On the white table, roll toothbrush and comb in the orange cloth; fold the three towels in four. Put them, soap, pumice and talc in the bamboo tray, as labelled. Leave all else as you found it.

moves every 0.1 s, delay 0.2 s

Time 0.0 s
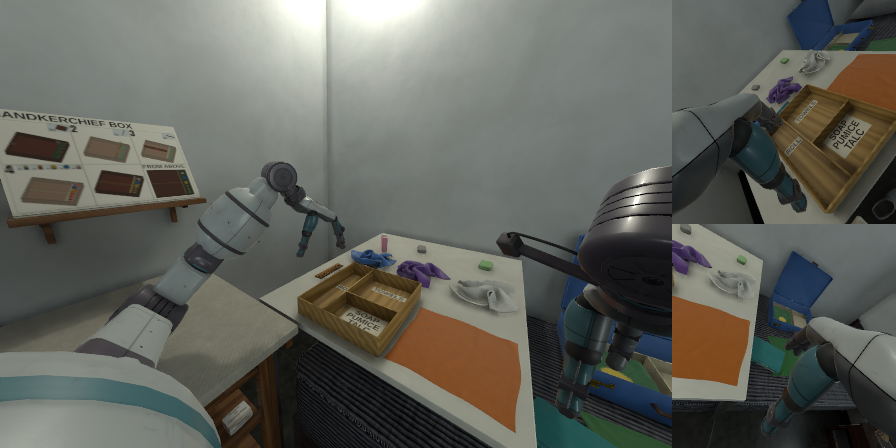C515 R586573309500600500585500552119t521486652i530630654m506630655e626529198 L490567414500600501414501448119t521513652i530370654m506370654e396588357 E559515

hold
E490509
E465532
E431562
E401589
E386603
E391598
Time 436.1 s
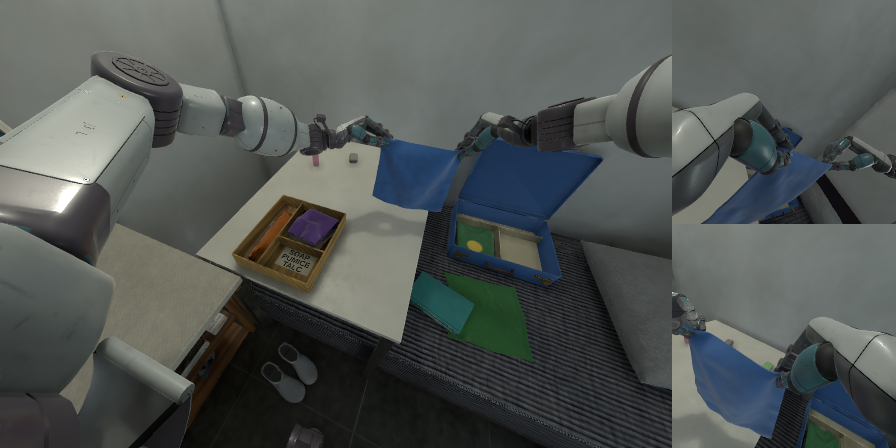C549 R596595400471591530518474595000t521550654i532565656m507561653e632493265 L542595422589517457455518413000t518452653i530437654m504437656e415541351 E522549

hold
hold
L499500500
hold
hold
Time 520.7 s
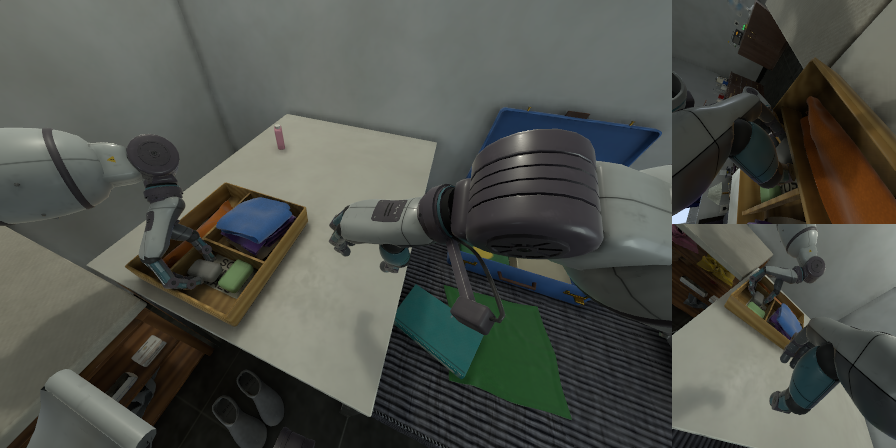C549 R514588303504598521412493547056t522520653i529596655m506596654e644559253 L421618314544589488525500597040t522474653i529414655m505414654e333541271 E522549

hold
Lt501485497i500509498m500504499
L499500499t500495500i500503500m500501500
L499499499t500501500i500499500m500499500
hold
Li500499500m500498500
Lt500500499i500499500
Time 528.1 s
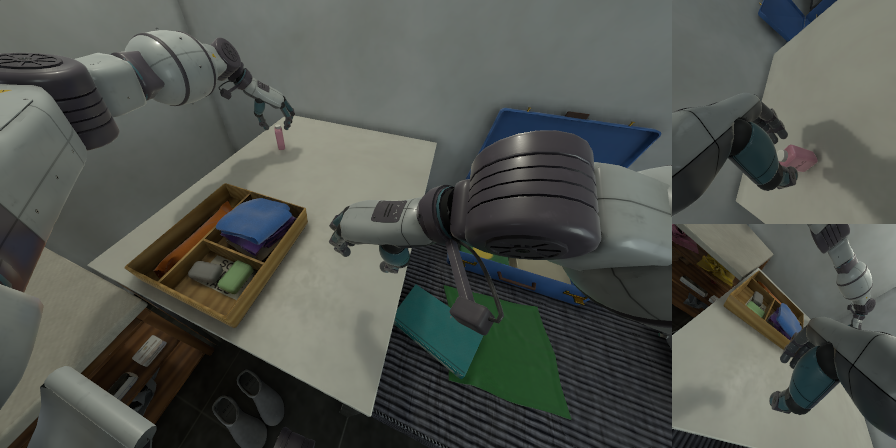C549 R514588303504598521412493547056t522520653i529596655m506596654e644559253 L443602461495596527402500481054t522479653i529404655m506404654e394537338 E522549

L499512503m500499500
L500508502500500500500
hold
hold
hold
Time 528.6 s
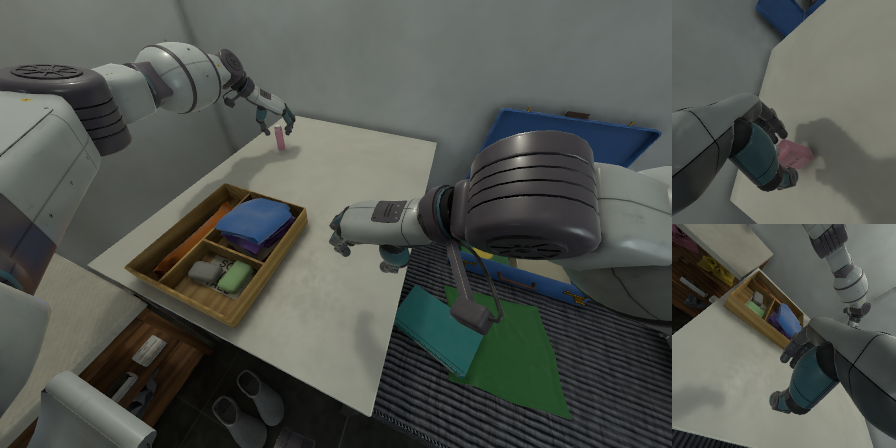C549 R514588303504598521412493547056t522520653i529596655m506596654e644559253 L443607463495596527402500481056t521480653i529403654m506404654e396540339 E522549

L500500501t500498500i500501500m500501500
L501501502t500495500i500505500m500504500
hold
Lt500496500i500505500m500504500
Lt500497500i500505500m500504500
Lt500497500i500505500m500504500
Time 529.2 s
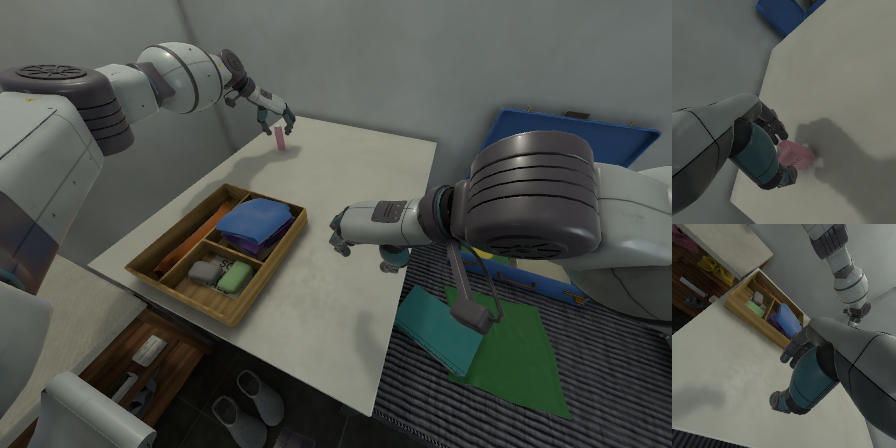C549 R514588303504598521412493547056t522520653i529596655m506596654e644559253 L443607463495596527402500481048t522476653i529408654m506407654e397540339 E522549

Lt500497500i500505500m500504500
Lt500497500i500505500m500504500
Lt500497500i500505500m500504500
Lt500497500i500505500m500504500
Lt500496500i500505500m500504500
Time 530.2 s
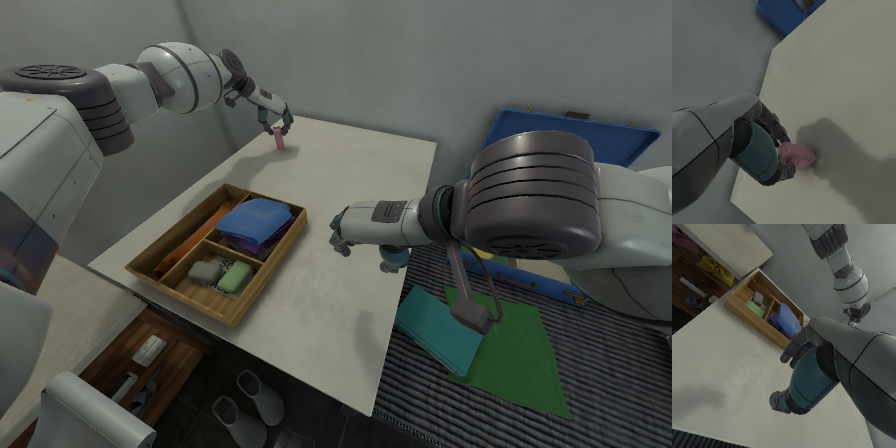C549 R514588303504598521412493547056t522520653i529596655m506596654e644559253 L443607463495596527402500481028t521469653i530421655m506420654e397540339 E522549

Lt501495499i500504499m500500499
Lt501488498i499508498m500501499
Lt501482496i499511497m500502498
Lt501483496i499511497m500504498
Li500512497m500505498
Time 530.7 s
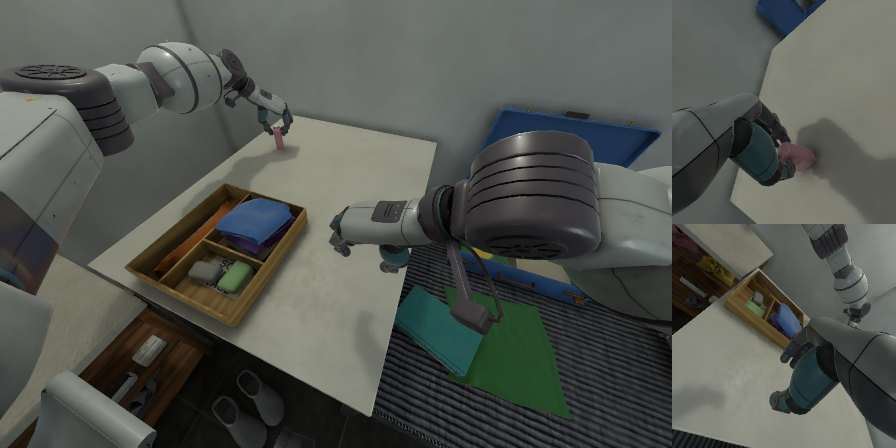C549 R514588303504598521412493547056t522520653i529596655m506596654e644559253 L443607463495596527402500481026t521468653i530422654m506421654e397540339 E522549

hold
L500498500
L500490499
L500481497e495486499
L500474494500501500500
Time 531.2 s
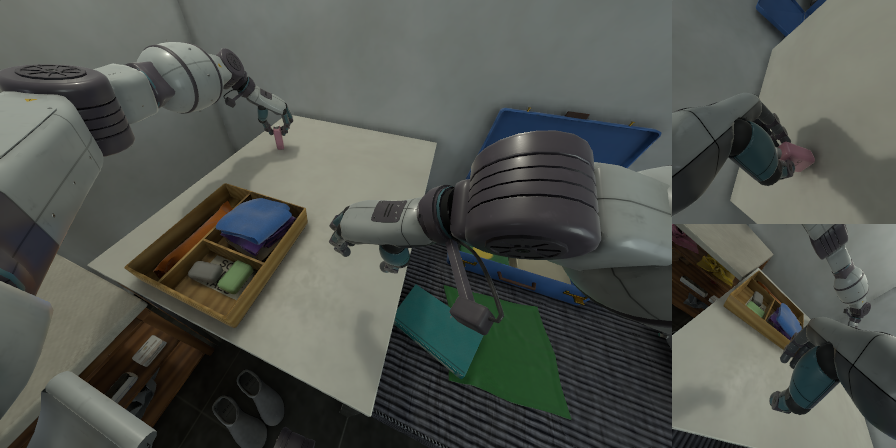C549 R514588303504598521412493547056t522520653i529596655m506596654e644559253 L443606463495596527402500481025t521467653i530422655m506421654e397540339 E522549

L500472490500502500500
L499469484500504500500
L498466477500507500500
L497464471499509500500
L497465468499510500500
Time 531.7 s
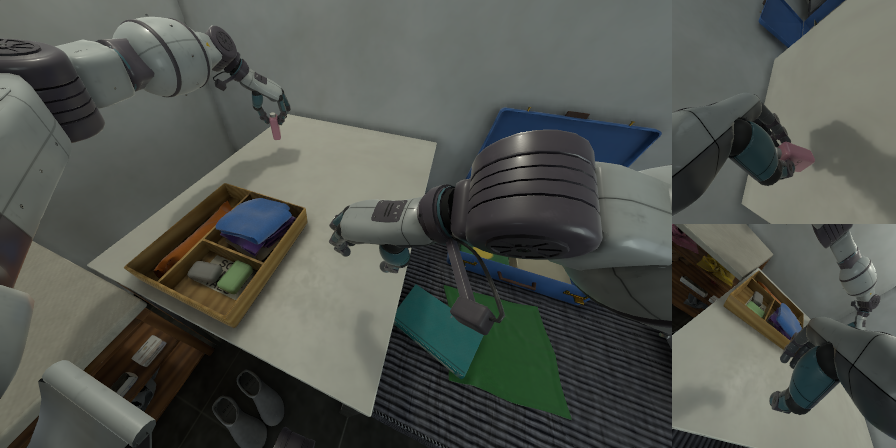C549 R514588303504598521412493547056t522520653i529596655m506596654e644559253 L443593458496596528401500485025t521467653i530422655m506421654e391532336 E522549

L497471465499512499500
L496479461499514499500
L494489457499516500500
L494494455499517500500
L494498453499518500500e476502481
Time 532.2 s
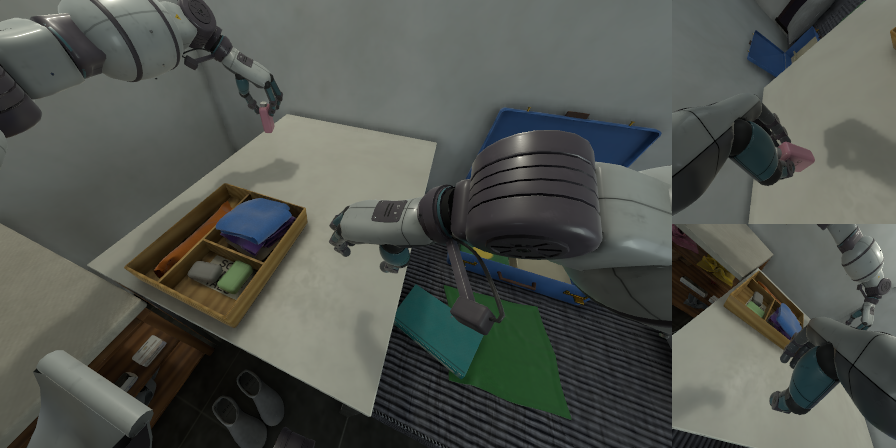C549 R514588303504598521412493547056t522520653i529596655m506596654e644559253 L441578439502596528400500506025t521467653i530422655m506421654e376527327 E522549

L495498453498519500500e479501482
L495498453498519499500e480502482
L495498453498519499500
L494499453498519500500
L494499453499519500500
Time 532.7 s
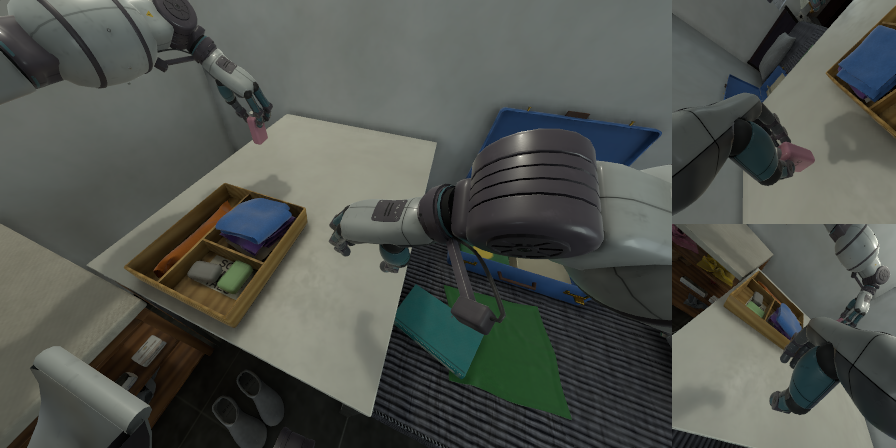C549 R514588303504598521412493547056t522520653i529596655m506596654e644559253 L439576412512596526409500541025t521467653i530422655m506421654e361528314 E522549

L494499453499519500500
L495498453498519500500
L495498453498519500500
L495499453498519500500e488502484
L495499454498518500500e488501484
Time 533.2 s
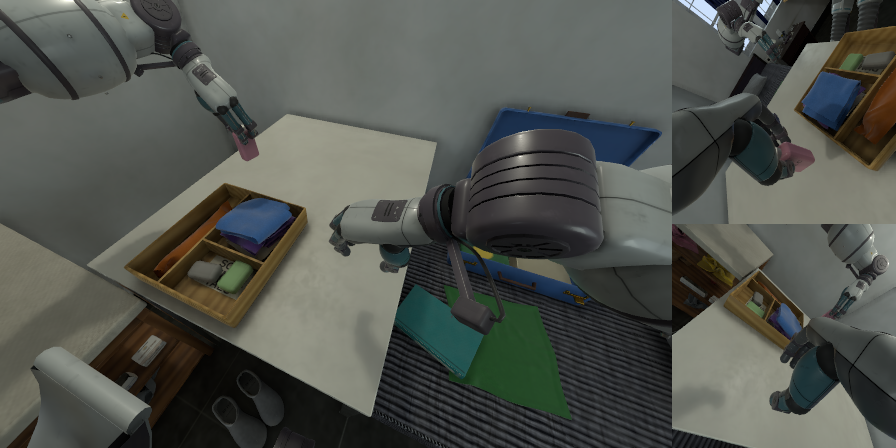C549 R514588303504598521412493547056t522520653i529596655m506596654e644559253 L436575389519596522426499567025t521467653i530422655m506421654e353531306 E522549

L495498455499518500500e489502485
L495499455499518500500
L496499456498518500500
L498500458498517500500
L498500459499517500500
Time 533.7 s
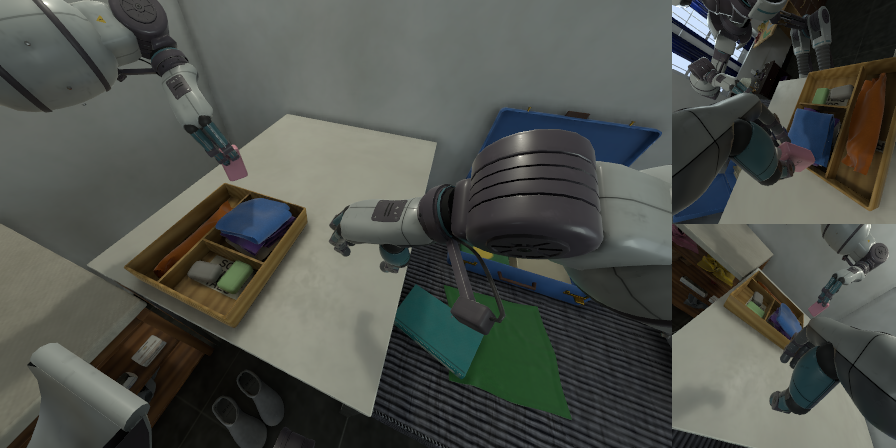C549 R514588303504598521412493547056t522520653i529596655m506596654e644559253 L434574362525596514454499589025t521467653i530422655m506421654e345533295 E522549

L498501460499517500500
L498501461498516501500
L500501462498515501500
L500502463499515500500
L500502464499515500500
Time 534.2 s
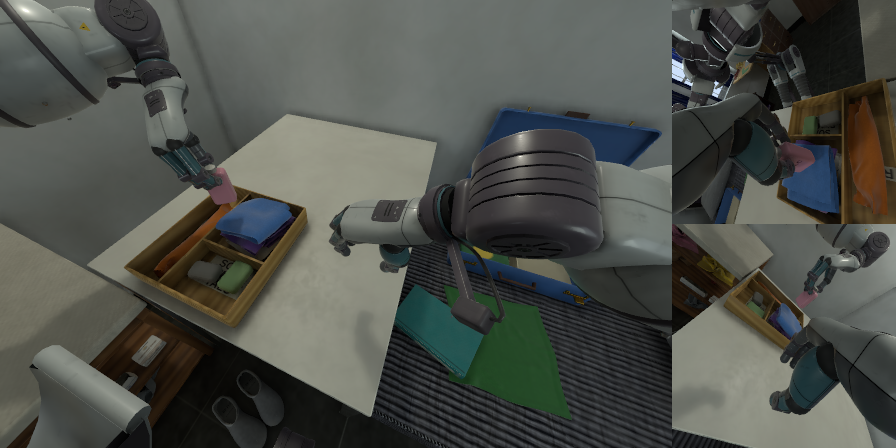C549 R514588303504598521412493547056t522520653i529596655m506596654e644559253 L433575341527596506481499598025t521467653i530422655m506421654e341535289 E522549

L501502465499514500500
L501503466499514500500
L501503466499514500500
L501502466499514500500
L501502465499514500500
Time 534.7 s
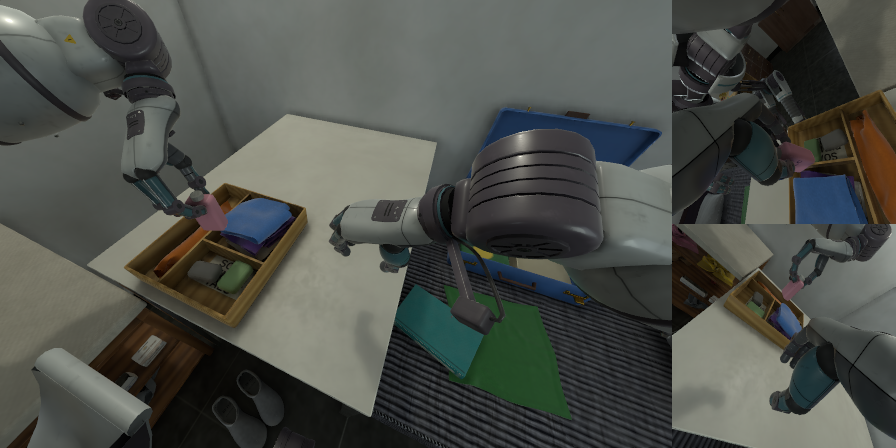C549 R514588303504598521412493547056t522520653i529596655m506596654e644559253 L434576322528596499507499600025t521467653i530422655m506421654e339536284 E522549

L501503466499513500500
L501504468499513500500
L501507472499511500500
L501511477499509500500
L501515484499506500500
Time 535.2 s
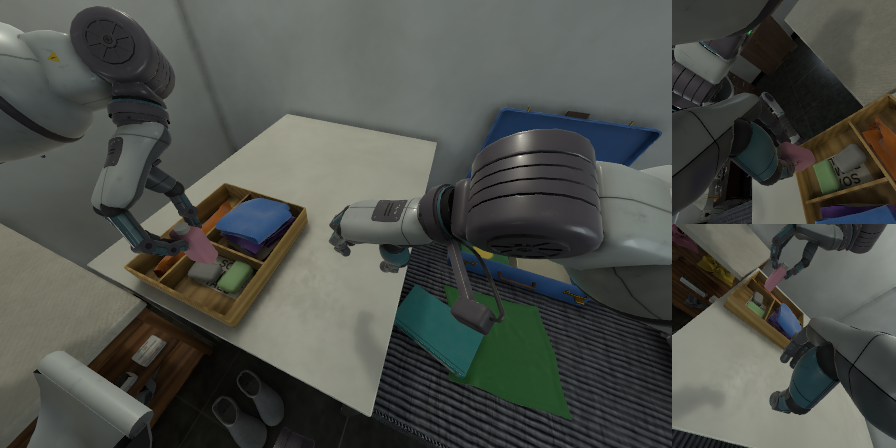C549 R514588303504598521412493547056t522520653i529596655m506596654e644559253 L434578305527596492530499595025t521467653i530422655m506421654e337537281 E522549

L500519489499504500500
L500521491499503500500
L500520492500503500500
L500512495
hold
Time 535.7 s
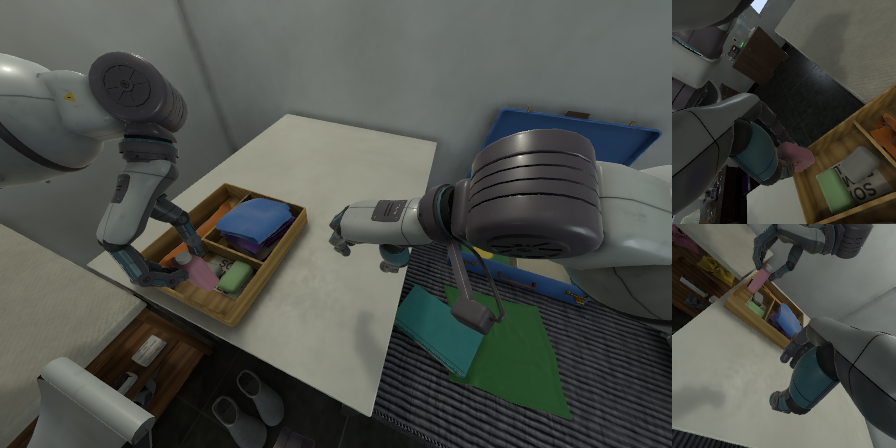C549 R514588303504598521412493547056t522520653i529596655m506596654e644559253 L434587298526596489537500593025t521467653i530422655m506421654e337538280 E522549

hold
L500507501
L499514501
L499516501
L499514501
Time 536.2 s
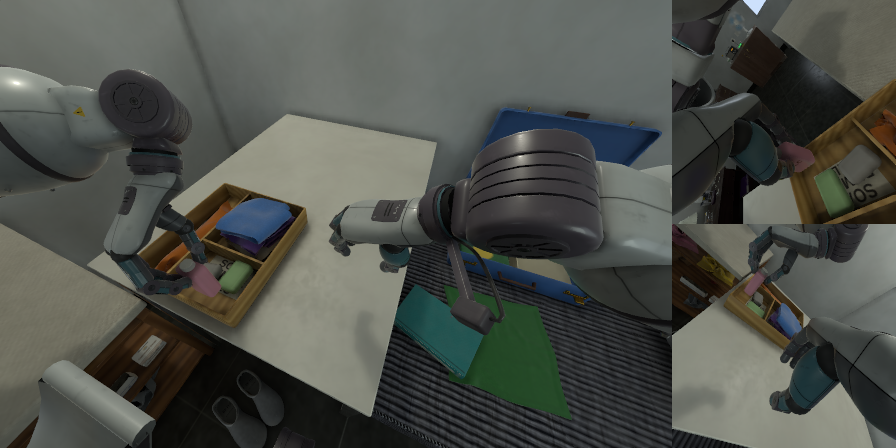C549 R514588303504598521412493547056t522520653i529596655m506596654e644559253 L434592298526596489538500592025t521467653i530422655m506421654e336538280 E522549

L500514501
L500513500
L500512500
L500512500
L500512500
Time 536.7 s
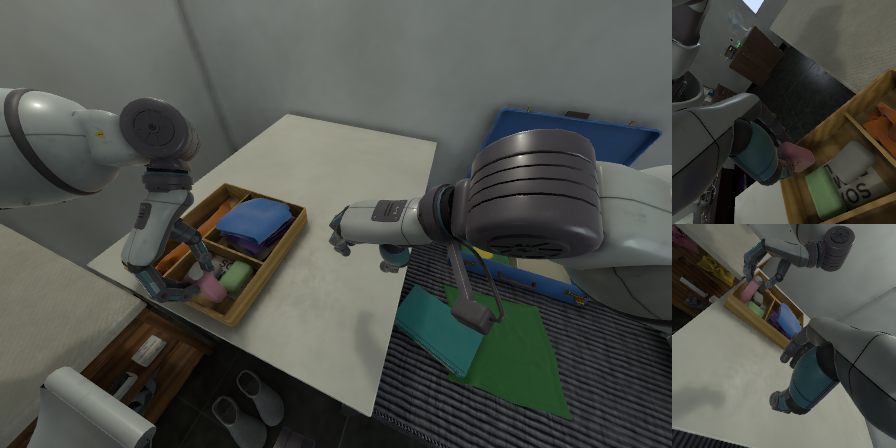C549 R514588303504598521412493547056t522520653i529596655m506596654e644559253 L434599298526596489538500593025t521467653i530422655m506421654e337539280 E522549

L500511500
L500507500
hold
hold
hold
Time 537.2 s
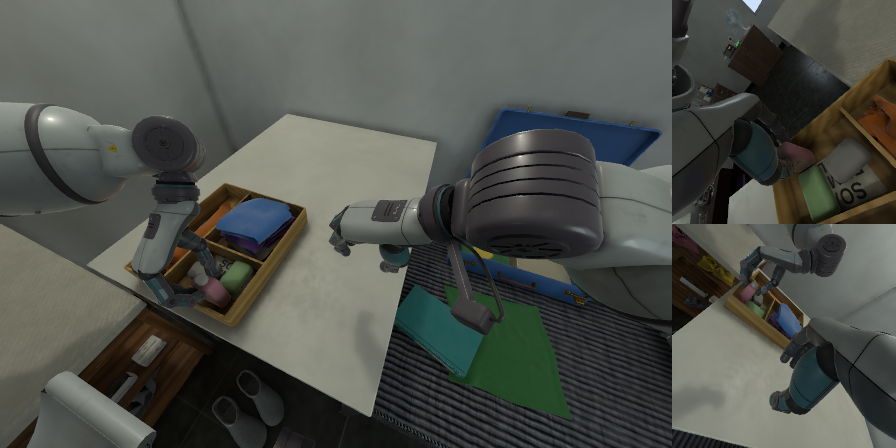C549 R514588303504598521412493547056t522520653i529596655m506596654e644559253 L434604298526596489538500593025t521467653i530422655m506421654e337539280 E522549

L500502500
L500503500
hold
hold
L500500499i499512496
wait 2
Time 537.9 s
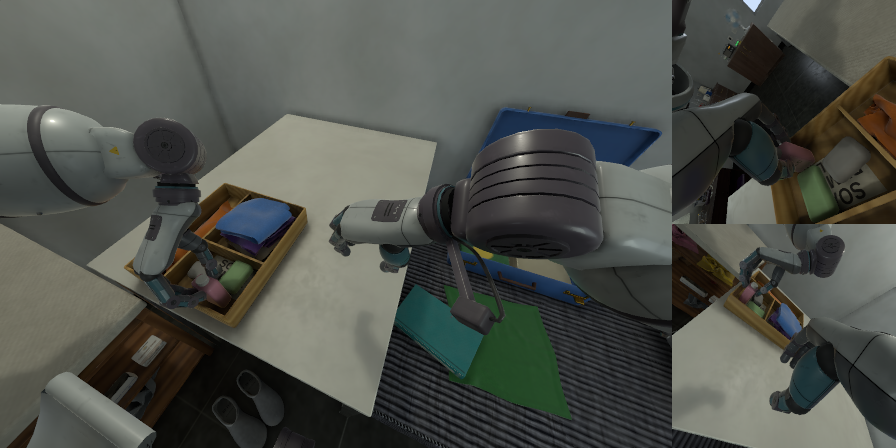C549 R514588303504598521412493547056t522520653i529596655m506596654e644559253 L434605298526596489538500593025t521467653i530422655m506421654e337539280 E522549

hold
L500501500
L500502500
hold
hold
L500500500
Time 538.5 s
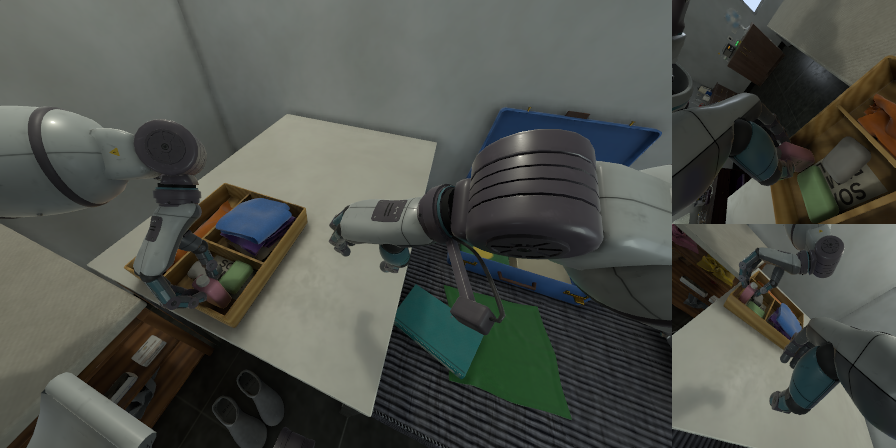C549 R514588303504598521412493547056t522520653i529596655m506596654e644559253 L434606298526596489538500593025t521467653i529422655m506421654e337540280 E522549

hold
hold
L500501500
L500502500
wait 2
Lt502492498i500506498m500502499
L499499500t501500500i500500501m500501500
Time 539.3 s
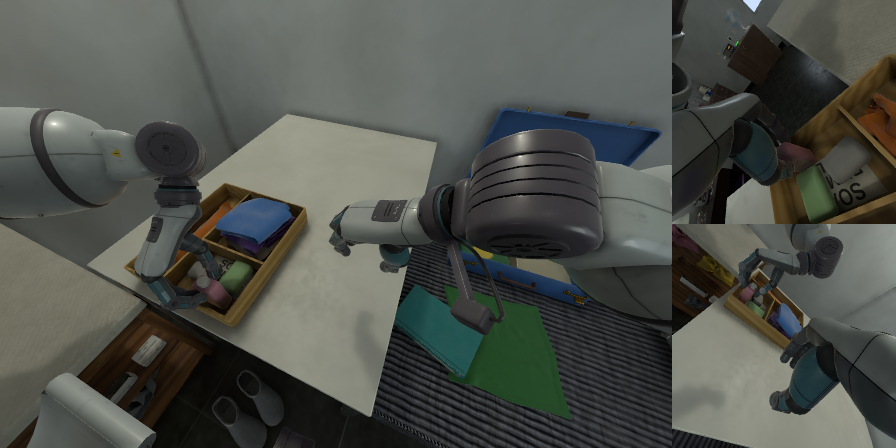C549 R514588303504598521412493547056t522520653i529596655m506596654e644559253 L434606298526596489538500593025t520467653i529422655m506421654e337540281 E522549

Lt500501500i500499500m500499500
L500500500
Lt499500500i500499499m500499500
Lt500501500m500498500
Lt500505500i500495500m500495500
Lt501509500i500489500m500490500
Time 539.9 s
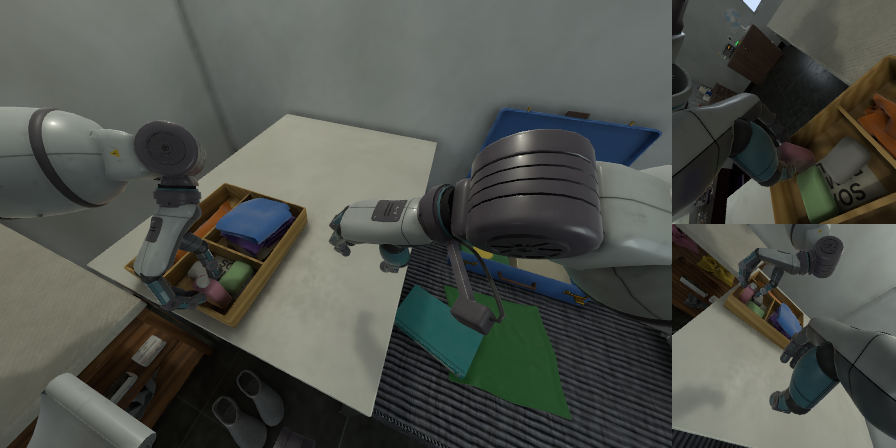C549 R514588303504598521412493547056t522520653i529596655m506596654e644559253 L434606298526596489538500593028t520469653i529420655m505420654e337540280 E522549

Lt501510500i500487500m500488500
Li500490500m500490500
Lt501503500
Li500498500
Lt500499500
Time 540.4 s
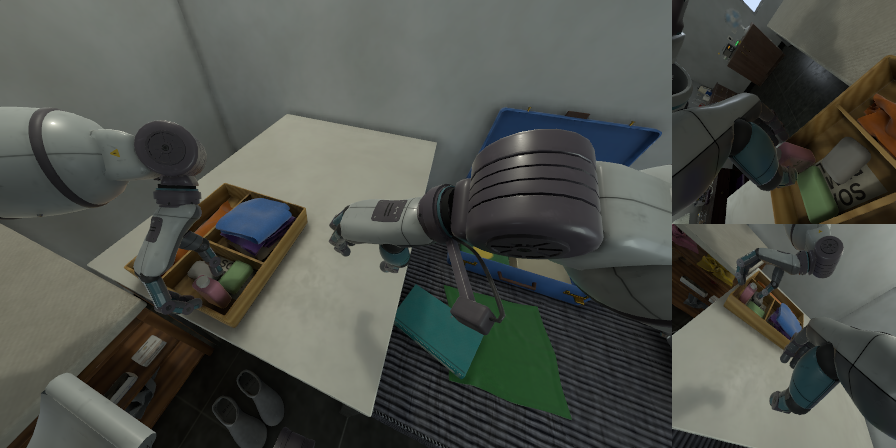C549 R514588303504598521412493547056t522520653i529596655m506596654e644559253 L434606298526596489538500593053t521480653i530406655m505406654e337540280 E522549

Lt500499500
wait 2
L500494500
L499489500
L499486500
L500486501
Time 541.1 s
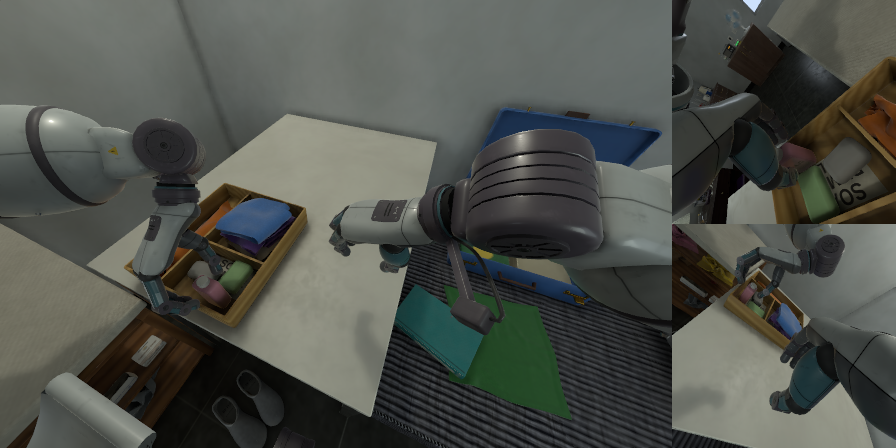C549 R514588303504598521412493547056t522520653i529596655m506596654e644559253 L434603298526596489538500593053t521479653i530405655m505405654e336539280 E522549

L500485501
L499483501
L499480501
L499478500
L498477501
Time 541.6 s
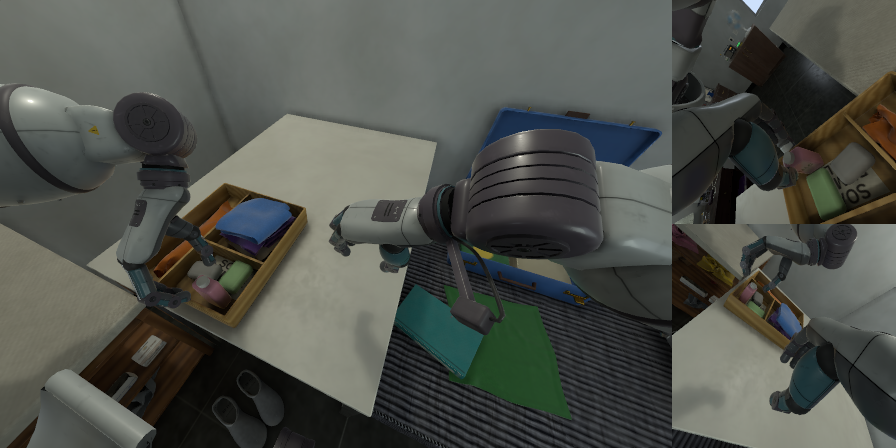C549 R514588303504598521412493547056t522520653i529596655m506596654e644559253 L434595298526596490538500593053t521479653i530405655m505405654e336538279 E522549

L498479501
L499487501
hold
L500500500
hold
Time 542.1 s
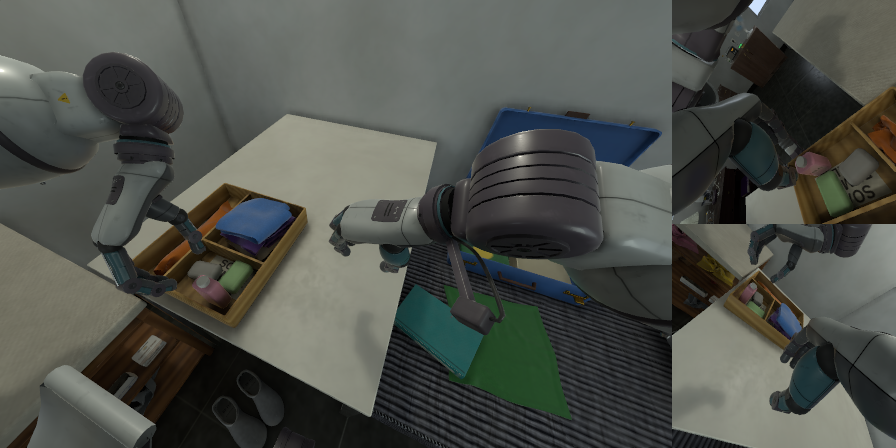C549 R514588303504598521412493547056t522520653i529596655m506596654e644559253 L433586298526596490538500593053t521479653i530405655m505405654e336538279 E522549

R500499500t500499500i500502500m500502500 L499498501t500502500i500498500m500498500
R502495500t500495500i500505500m500505500 L491489506500495500500t500505500i500494500m500494500
R504491500t500492500i500509500m500508500 L483479512500489500500t500509500i500491500m500491500
R505489500t500489500i500510500m500510500 L478474515500486500500t500511500i500490500m500490500
R505489500t500489500i500511500m500511500e501496498 L478474516500486500500t500512500i500489500m500489500e493505481
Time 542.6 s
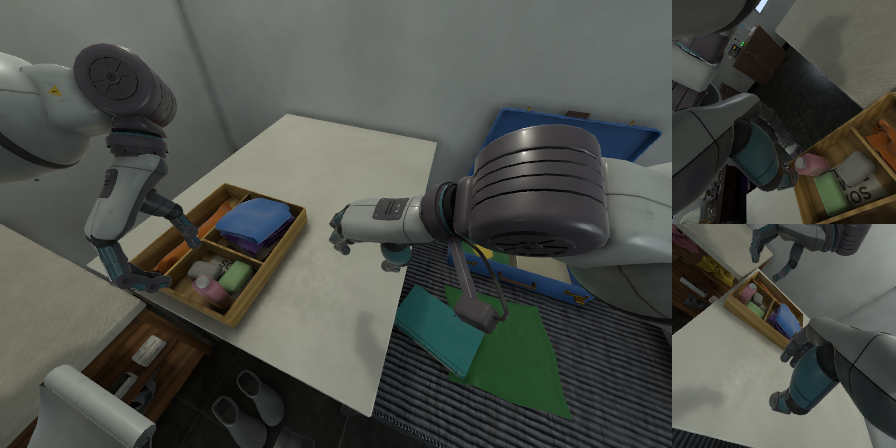C549 R515586302504598521412493547061t521517653i530599655m506599654e644558252 L430583300526596491533500594060t521482653i530401655m505401654e335538277 E522549

R505490501t500488500i500511500m500511500e503492497 L478478519500486500500t500511500i500489500m500489500
R506491501t500488500i500511500m500511500 L478483522500487500500t500511500i500489500m500489500
R506492501t500488500i500511500m500511500 L476489524500486501500t500511500i500489500m501489500
R506494500t500489500i500511500m500511500 L476492526500486501500t500511500i500489500m501489500
R506495500t500490499i500509500m500511500 L476494527500486500500t500511499i500491499m500489500
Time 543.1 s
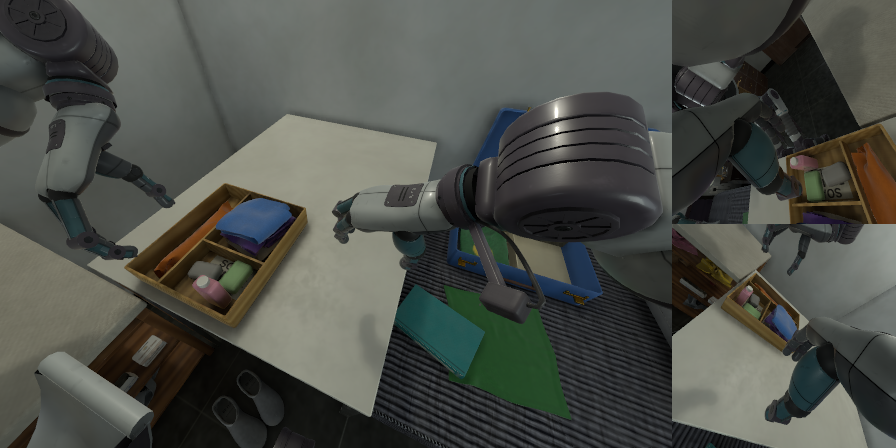C549 R518581303504598522412493547097t521499653i530617655m506616655e646555251 L419572310528596497509500600095t521499653i530384655m505384654e331539267 E522549

R506494501500501500500t500493499i500507499m500509500 L476496528500486500500t500509499i500492499m500491500
R506494501t500496499 L476497528501486501500e498502496
R506494501 L476496529501486501500e499503498
R506494501 L476496529501486501500e499502499
R507494501 L476496528500486501500e500501500
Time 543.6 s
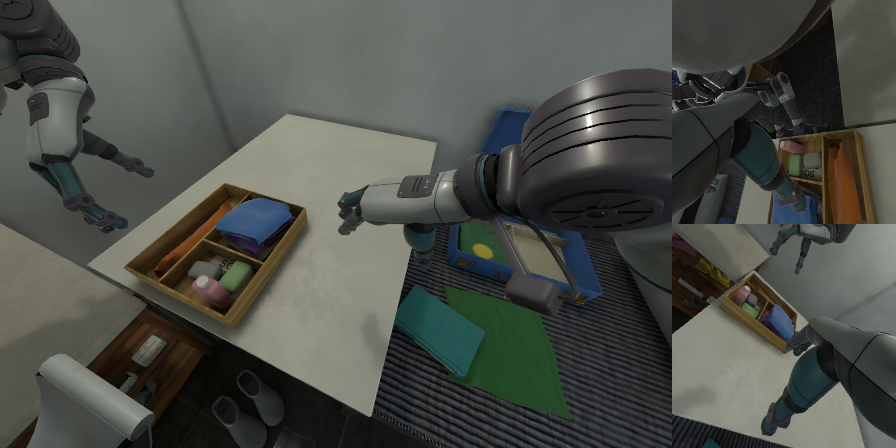C549 R521578303504598522412493548119t521487652i530629654m506630655e648553248 L406569325528596504483501598119t521514652i530370653m506370654e330539263 E522549

R507495500 L476496528501486500500
R506495500 L476496528501486500500
R506494500 L476496528501486501500
R506494501 L477496529501486501500
R506495501 L477496529501486501500
